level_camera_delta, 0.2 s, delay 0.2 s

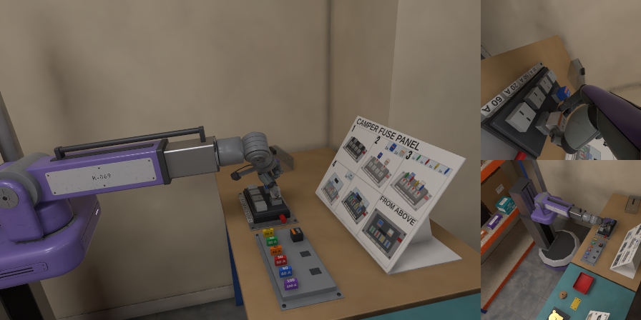R 67 450 874, 38 92 5, -10 -1 100, 23, tips 14 27 122, 24 65 123, 6 67 123, -8 29 64, -17 31 57. Base. Camera 530, -3 36 93, 100 9 0

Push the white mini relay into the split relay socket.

R500510500500500500484t506533485i497480494m499486494r500500498l501500501 B500500500
